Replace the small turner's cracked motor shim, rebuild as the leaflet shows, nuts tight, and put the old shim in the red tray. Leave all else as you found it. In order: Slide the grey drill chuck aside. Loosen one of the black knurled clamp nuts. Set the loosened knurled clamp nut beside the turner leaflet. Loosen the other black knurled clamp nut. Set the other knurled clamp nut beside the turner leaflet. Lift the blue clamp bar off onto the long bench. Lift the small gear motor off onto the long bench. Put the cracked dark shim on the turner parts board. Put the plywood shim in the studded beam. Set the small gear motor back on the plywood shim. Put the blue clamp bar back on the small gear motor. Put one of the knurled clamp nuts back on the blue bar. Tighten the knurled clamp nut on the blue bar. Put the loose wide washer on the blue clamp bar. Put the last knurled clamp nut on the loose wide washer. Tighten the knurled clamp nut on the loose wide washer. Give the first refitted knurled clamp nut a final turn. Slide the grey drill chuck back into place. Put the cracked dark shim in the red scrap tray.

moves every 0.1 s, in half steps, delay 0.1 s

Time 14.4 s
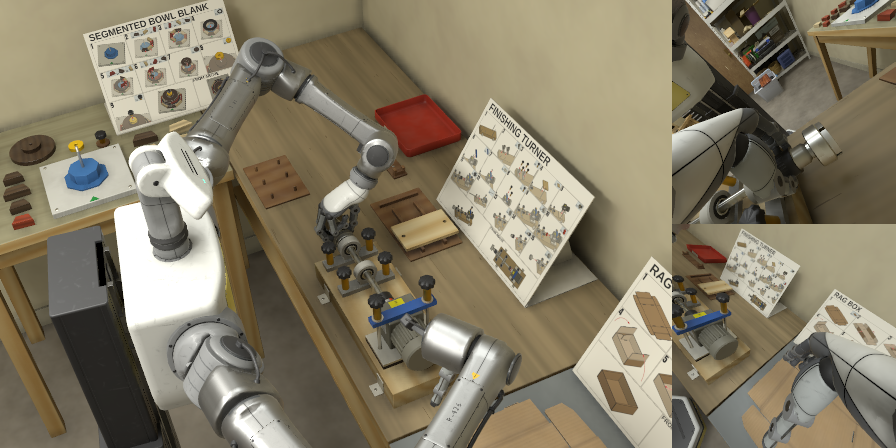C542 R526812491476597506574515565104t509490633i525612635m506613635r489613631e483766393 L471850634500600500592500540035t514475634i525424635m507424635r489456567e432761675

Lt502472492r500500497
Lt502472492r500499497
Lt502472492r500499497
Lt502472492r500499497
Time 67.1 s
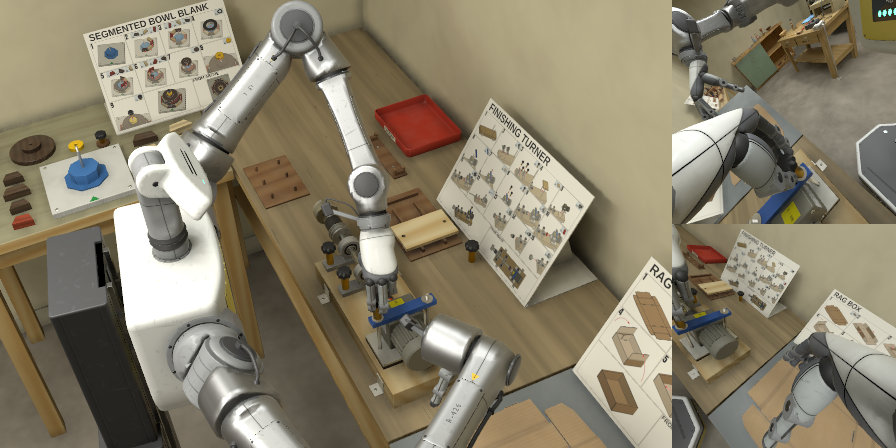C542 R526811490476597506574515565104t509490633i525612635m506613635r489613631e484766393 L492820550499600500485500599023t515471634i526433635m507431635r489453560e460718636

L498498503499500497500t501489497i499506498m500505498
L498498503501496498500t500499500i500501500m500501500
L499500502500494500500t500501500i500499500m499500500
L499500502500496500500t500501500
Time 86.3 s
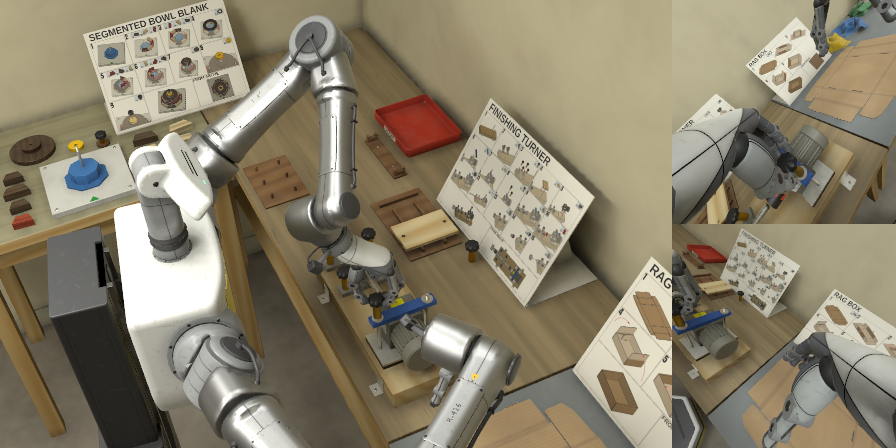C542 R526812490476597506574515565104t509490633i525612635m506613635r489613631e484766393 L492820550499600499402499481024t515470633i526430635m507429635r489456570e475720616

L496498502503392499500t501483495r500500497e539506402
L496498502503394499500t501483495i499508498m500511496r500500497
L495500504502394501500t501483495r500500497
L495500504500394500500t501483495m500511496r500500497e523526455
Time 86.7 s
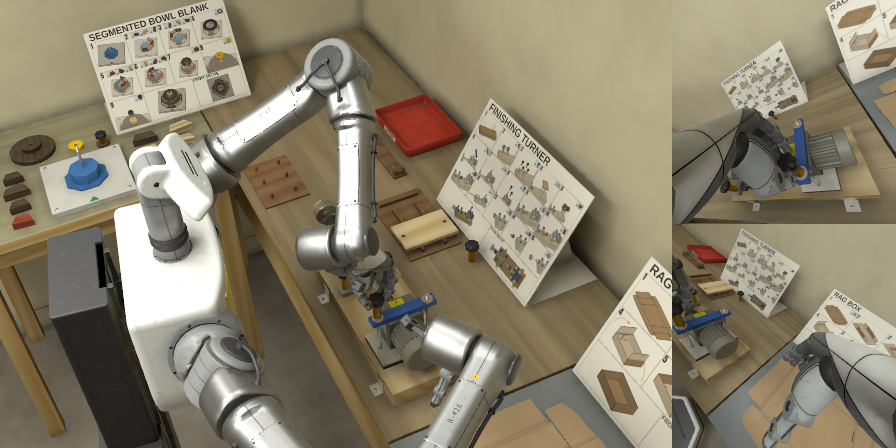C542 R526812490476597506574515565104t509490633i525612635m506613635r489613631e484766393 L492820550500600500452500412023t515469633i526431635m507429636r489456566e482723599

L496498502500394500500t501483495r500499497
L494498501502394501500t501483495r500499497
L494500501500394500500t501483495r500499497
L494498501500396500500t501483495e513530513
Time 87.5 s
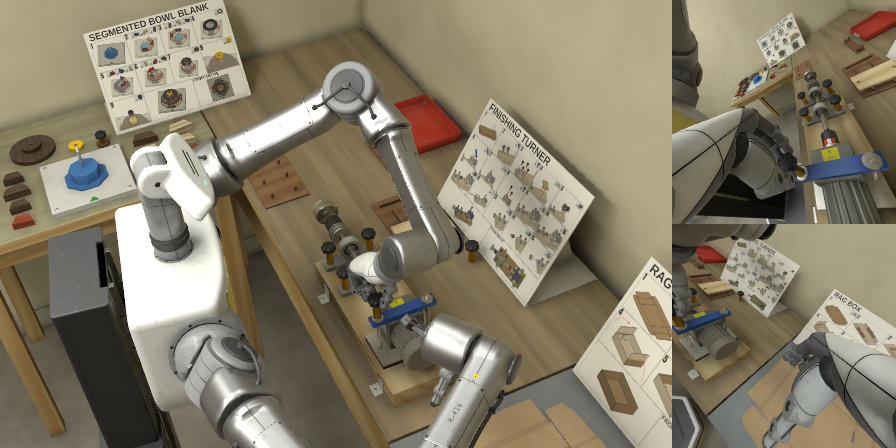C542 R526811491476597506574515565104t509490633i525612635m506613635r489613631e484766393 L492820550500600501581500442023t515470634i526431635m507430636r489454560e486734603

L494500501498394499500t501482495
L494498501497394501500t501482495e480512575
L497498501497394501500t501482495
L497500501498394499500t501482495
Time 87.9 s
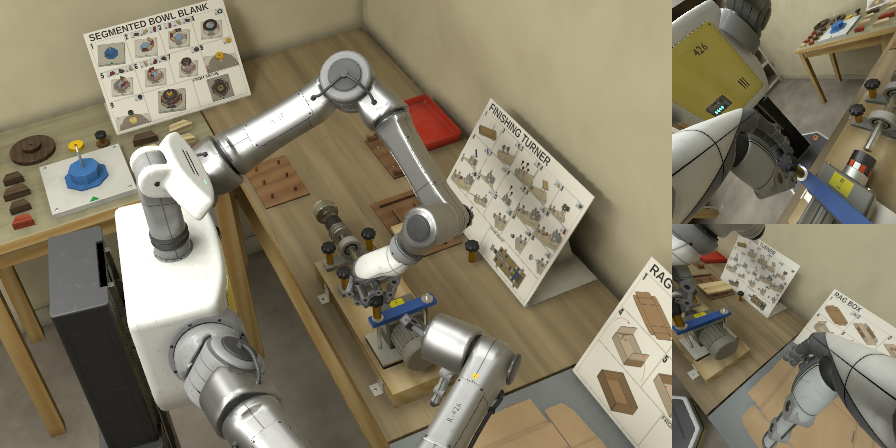C542 R526811490476597506574515565104t509490633i525612635m506613635r489613631e483766393 L492820550500600501597500525023t515470634i526432635m507430636r489454560e483735618

L496500502498394499500t501482495
L496500502497394498500t501482495e448486581
L498500503497394498500t501482495
L496498502497394498500t501482495
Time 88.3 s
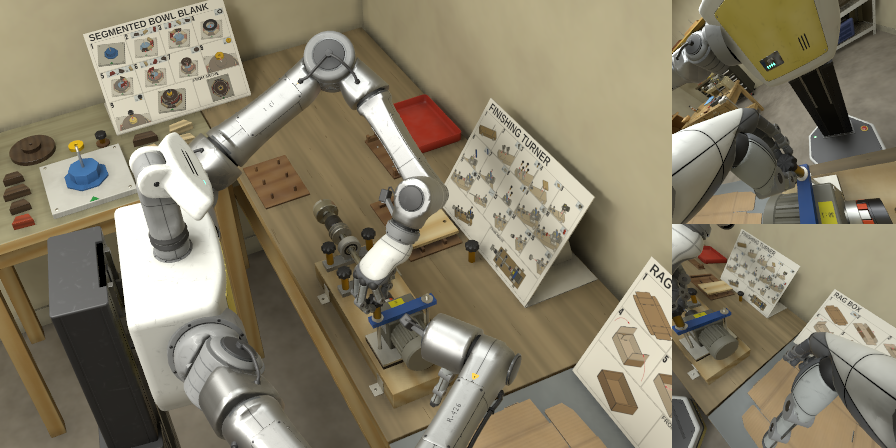C542 R526811490476597506574515565104t509490633i525612635m506613635r489613631e483766393 L492820550499600501560499580023t515470634i526432635m507430635r489454560e473731633

L496498502498394496500t501482495
L496498502498394496500t501482495
L496498502498414496500t501482495
L496498502498456496500t501482495
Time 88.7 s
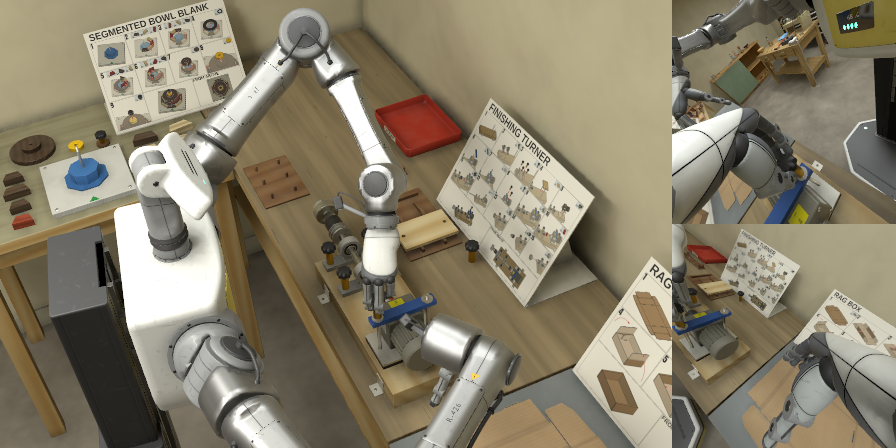C542 R526811490476597506574515565104t509490633i525612635m506613635r489613631e483766393 L492820550499600500488500599023t515470634i526432635m507430636r489454560e461721639

L496498502499488497500t501482495
Lt501482495
Lt501482495
L497496501t501482495
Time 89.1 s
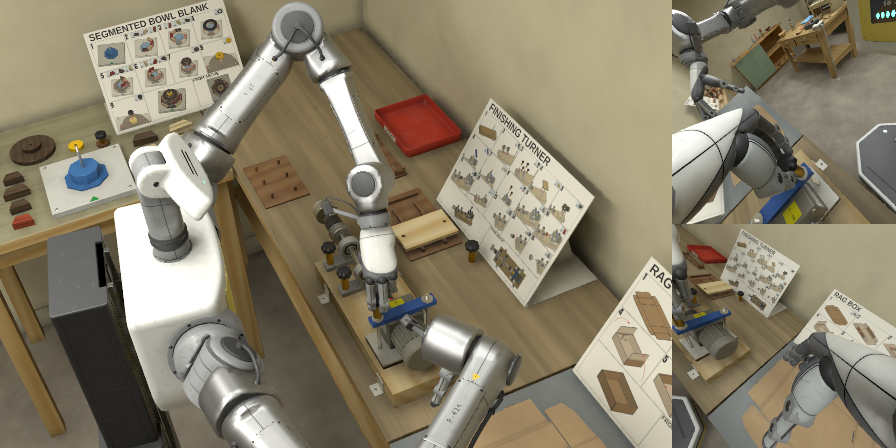C542 R526812490476597506574515565104t509490633i525612635m506613635r489613631e484766393 L492820550500600500486500599023t515470634i526432635m507430636r489454560e460720639

L497494501t501482495
L497492501t501482495
L497492501t501482495
L497492501t501482495
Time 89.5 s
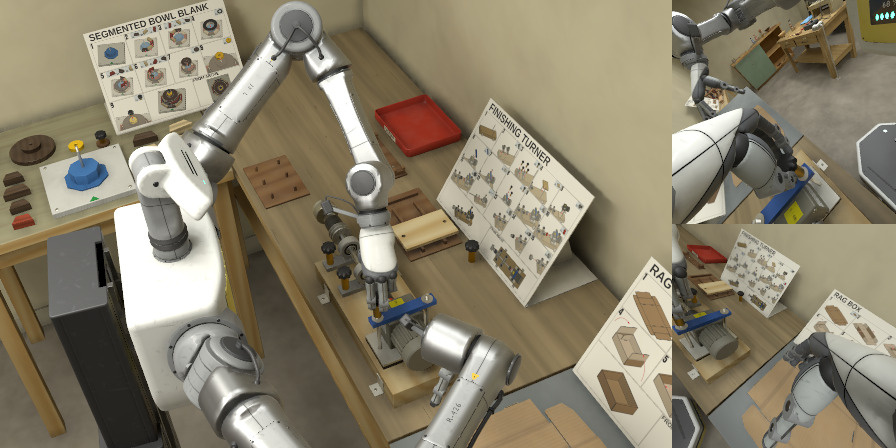C542 R526811490476597506574515565104t509490633i525612635m506613635r489613631e483766393 L492819550500600500486500599023t515470634i526432635m507430636r489454560e460719639

Lt501482495
Lt500482495
Lt500482495
Lt500482495
L498490503t500482495
L503476507500504500500t500482495
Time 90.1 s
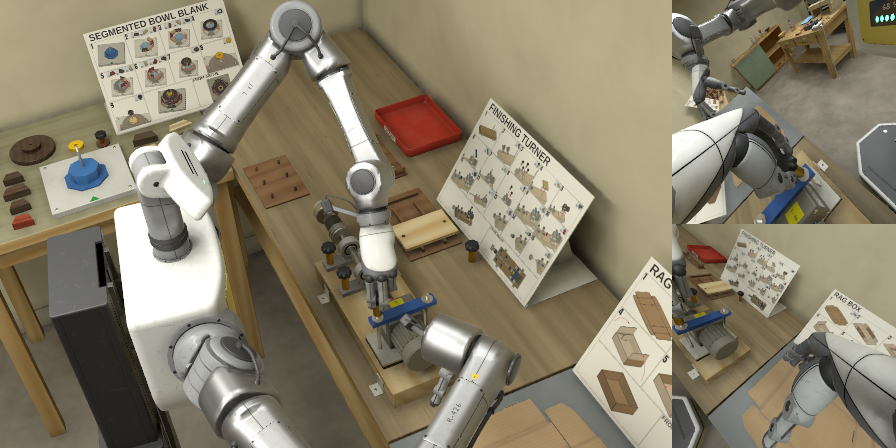C542 R526811490476597506574515565104t509490633i525612635m506613635r489613631e483766393 L492818550500600500486500599023t515470634i526432635m507430636r489454560e459719639

L516468519500520500500t500482495
L539472540500544500500t500482495
L561482558500564500500t500482495
L577488570499576502500t500482495
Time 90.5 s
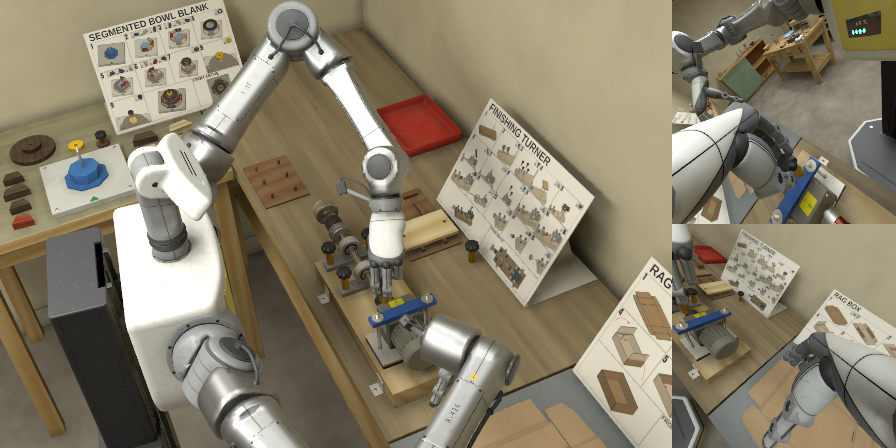C542 R526811490476597506574515565104t509490633i525612635m506613635r489613631e484766393 L502812559501600500521500598023t515470634i526432635m507430636r489454560e460725643

L581494575499582502500t500482495
L579498574502584501500t500482495e566546458
L578500571503582499500t500482495e570538440
L578498571503582499500t500482495
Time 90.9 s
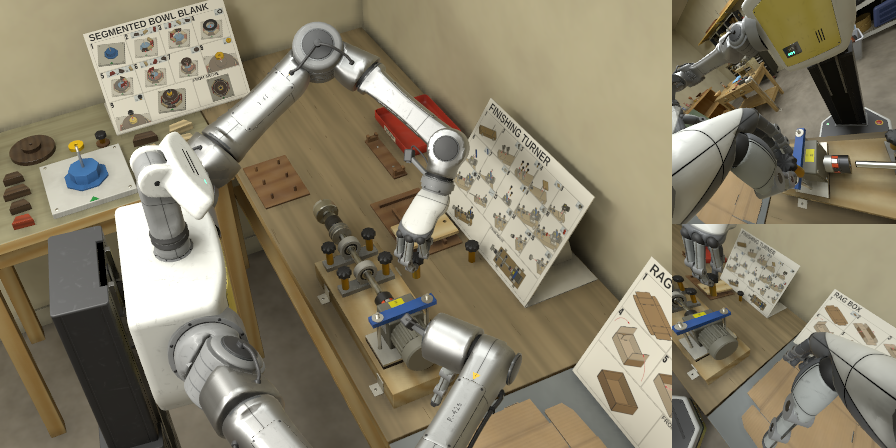C542 R526811490476597506574515565104t509490633i525612635m506613635r489613631e483766393 L517811572500600499567501574023t515470634i526432635m507430636r489454560e472735637

L579500574503582499500t500482495i498506498
L581502575503584499500t500482495
L581502575506584499500t500482495
L579504574506584499500t500482495
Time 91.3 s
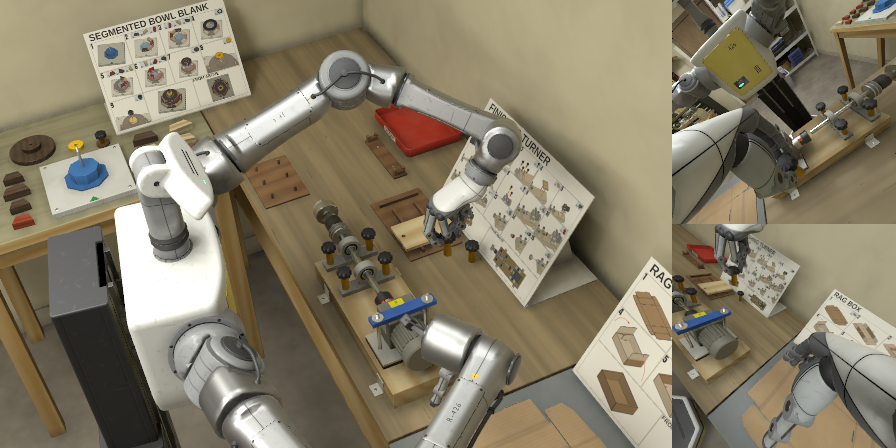C542 R526812490476597506574515565104t509490633i525612635m506613635r489613631e483766393 L535812587500600498597501523023t515470634i525431635m507430636r489454560e484745622

L571516567506586499500t500482495
L561538558504590498500t500482495
L548564548504590498500t500482495
L535586535504588498500t500482495e516524458
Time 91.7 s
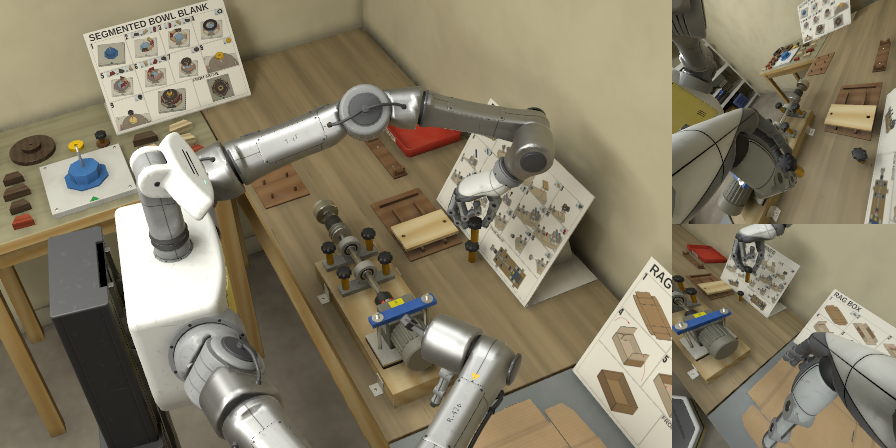C542 R526811490476597506574515565104t509490633i525612635m506613635r489613631e483766393 L548819599499600498592500462023t515470634i525431635m507430636r489454560e492753609

L527598528505586496500t500482495
L524602526505584496500t500482495
L520596524504580498500t499482495
L518586520501572498500t499482495
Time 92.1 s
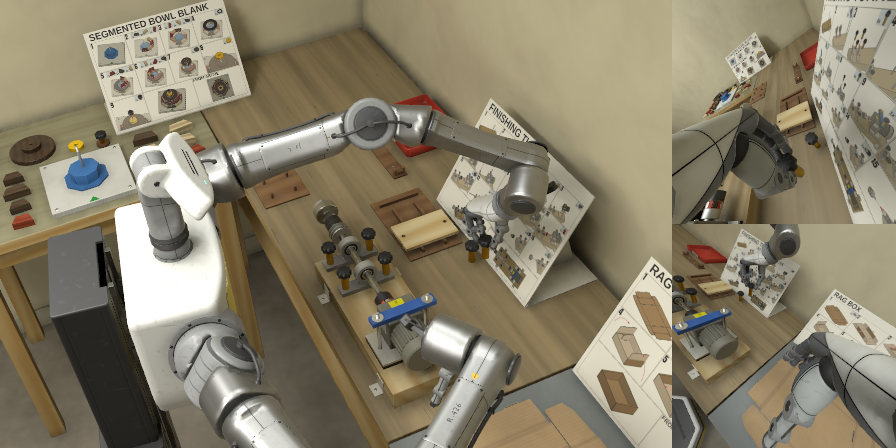C542 R526811490476597506574515565104t509490633i525612635m507613635r489613631e483766393 L555842605499600500550500413023t515470634i525431635m507430636r489454560e493756606

L512572515501554498500t499482495
L506552509501532498500t499482495
L502540504499514497500t499482495
L499536502t499482495
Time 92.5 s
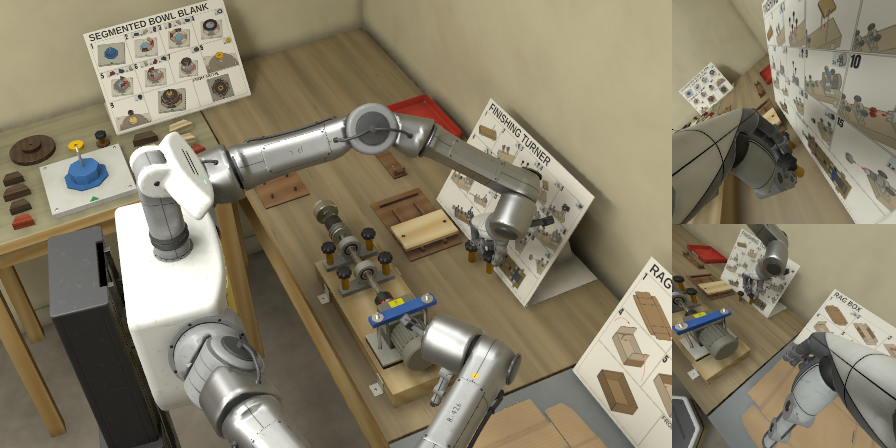C542 R526811490476597506574515565104t509490633i525612635m506613635r489613631e483766393 L557852607499600500531500405023t515470634i525431635m507430636r489454560e493760607

L496534502t499482495
L496532502t499482495e504536498
L496526502t499482495e504538500
L497512501t499482495e502526501
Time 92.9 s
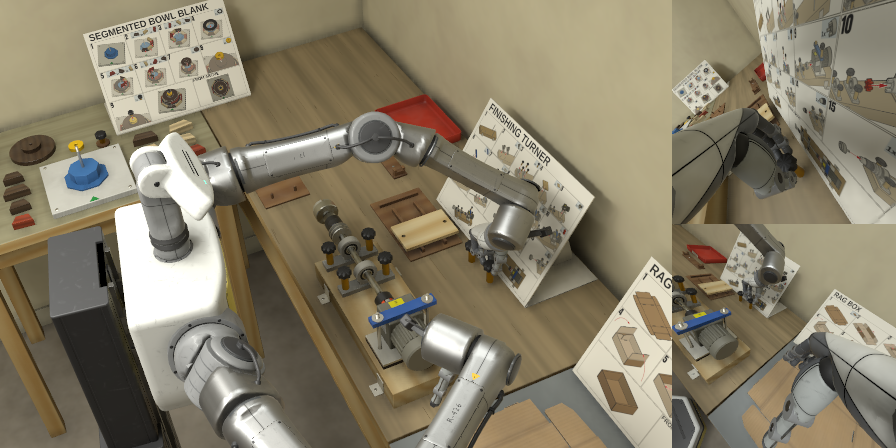C542 R526812490476597506574515565104t509490633i525612635m506613635r489613631e483766393 L557860607500600500531500405023t515470634i525431635m507430636r489454560e494766608

L497500501501500498500t499482495
Lt499482495
Lt499482495
Lt498482495
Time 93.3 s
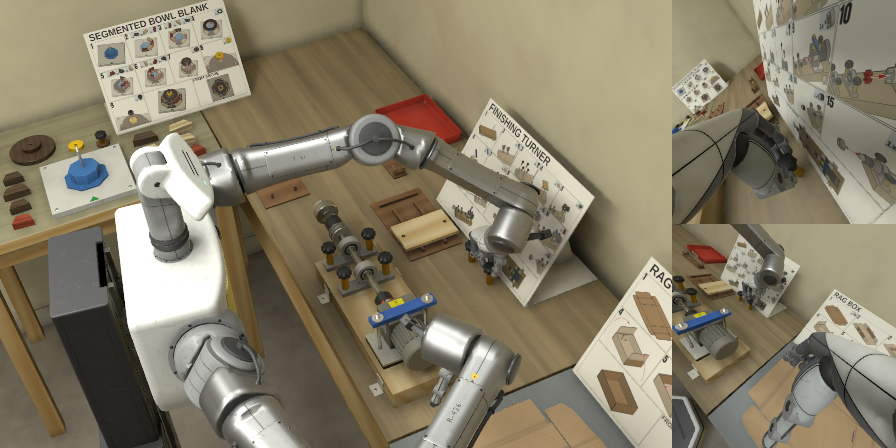C542 R526811490476597506574515565104t509490633i525612635m507613635r489613631e483766393 L557860607500600500531500405023t515470634i525431635m507430636r489454560e494766608

Lt499486496i500505499m500509497
Lt499494499i500502500m500503499
L496498502500502500500t500501500i499500500m500499500
Li499499500
L497498501500500500500
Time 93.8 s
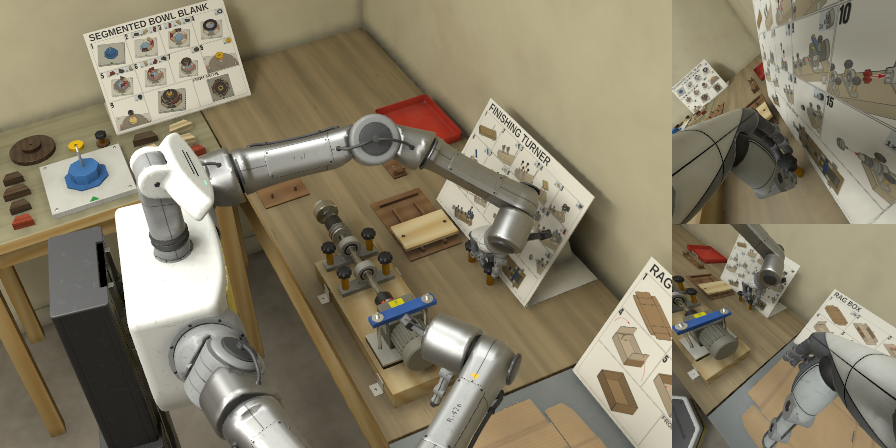C542 R526811490476597506574515565104t509490633i525612635m506613635r489613631e483766393 L557860607500600500530500405026t515471634i525430635m507428636r489454560e494766608

Lt500501500i500499500m500499500
L497496501t500502500i500497500m500497500
L496482502t499506500i500492500m500492500r500501503
L496464502t499508500i500490500m500491499r500502506
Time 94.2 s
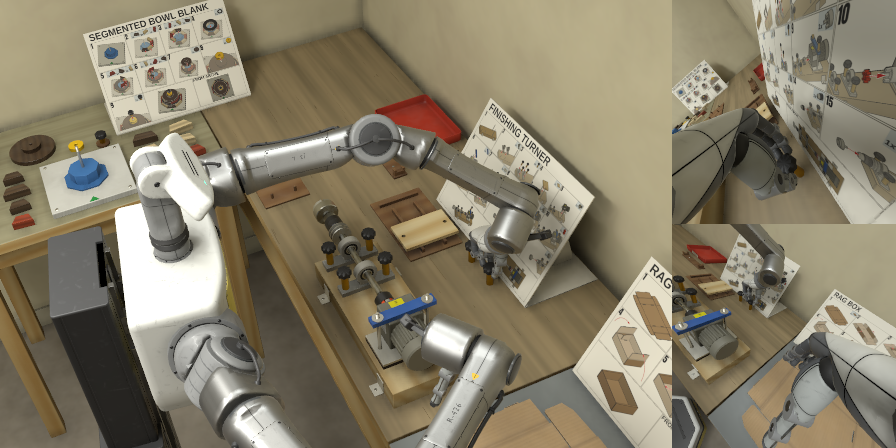C542 R526811490476597506574515565104t509490633i525612635m506613635r489613631e483766393 L557859607500600500531500405030t515473634i525428635m507426636r489454560e494765608

L497456501t499506500r500503507
L497460501i501497500r500502507
L496474502
Lr500500503
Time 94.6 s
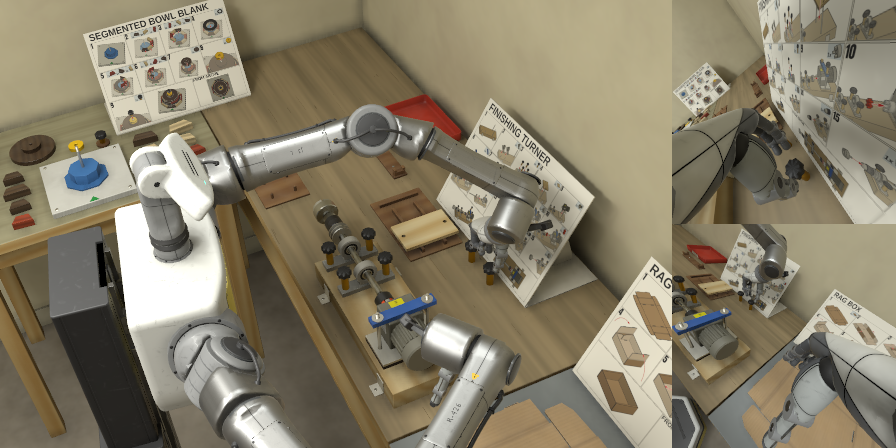C542 R526811490476597506574515565104t509490633i525612635m506613635r489613631e483766393 L557851607500600500531500405045t514480634i526419635m507418635r489457569e493760609

hold
Li500499500
L497496501t500499500i499500500m500501500r500500501
L491478495
L486456489i500501500
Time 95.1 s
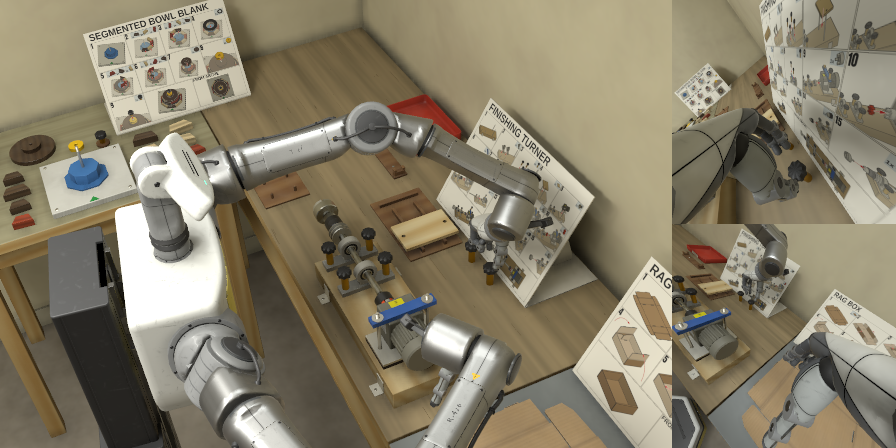C542 R526812490476597506574515565104t509490633i525612635m506613635r489613631e483766393 L556850607500600500531500405045t514480634i525419635m507419635r489457571e492759609

L478428482500498500500t500498500
L471408475t500492499i500503500m500503500r500499498
L463398465500496500500t500499500i500502500m500502500r500499500
L453404457501496503500t500496500i500502500m500502500r500500499
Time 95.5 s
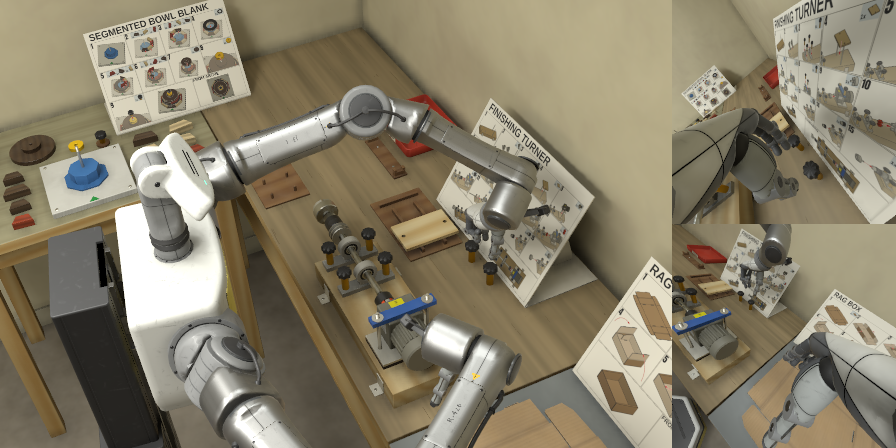C542 R526811490476597506574515565104t509490633i525612635m506613635r489613631e483766393 L552835602501600500531500405038t514475634i525421635m507420635r489456571e489745611

L438432444501496503500t500502500r500501501
L426462429501496503500t500501500e488454481
L417484421501496503500
L415494417501496503500
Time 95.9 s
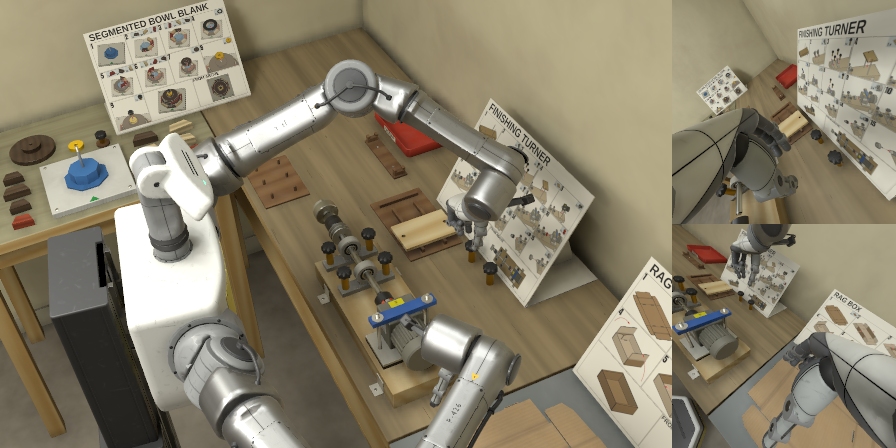C542 R526811490476597506574515565104t509490633i525612635m506613635r489613631e483766393 L539823590500600501534501406038t514476634i525422635m507422635r489457571e485733608

L415500417501496503500t500497500i500501500m500501500r500499499
L415500417501496503500t500500501i500500501r500499500
L414500419499496502500t500497500i500501500m500501500
L414502419499496502500t500501500i501500500r500500501e506492456
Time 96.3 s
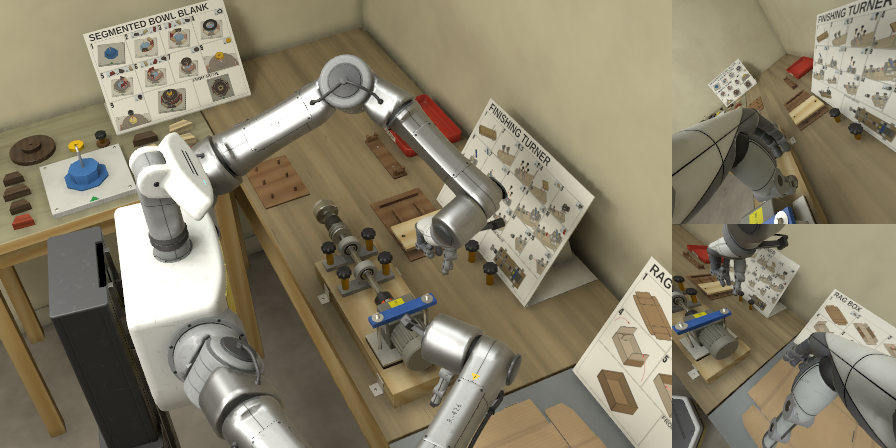C542 R526811490476597506574515565104t509490633i525612635m506613635r489613631e484766393 L522823572500600503536502407037t514475634i525422636m507422635r489456571e485730603

L422510424i500500499e508498453
L431518432500496504500i500499500e512508453
L450530455
L472540476499498502500
